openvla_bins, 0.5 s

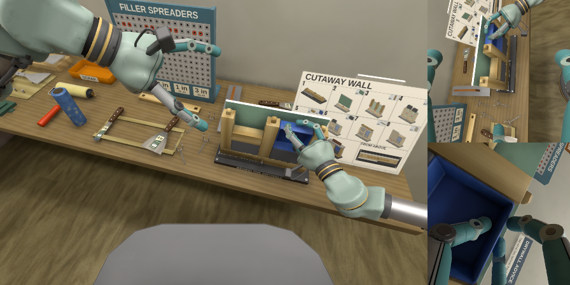R 244 -44 631, -31 -72 62, -4 -64 -76, 23, tips 0 -19 146, 17 10 146, -17 10 146. L -39 -98 396, 71 24 66, 20 83 -52, 142, tips 0 82 147, 71 -41 147, -71 -41 147. Base. Head 0 52. Camera 690, 0 -62 -78

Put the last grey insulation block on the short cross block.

140 154 100 117 128 122 108 128 111 128 144 137 128 112 136 128 128 128 128 128 128 128 255 128 128 128 128 128 128 128 128 128 128 128 128 128 128
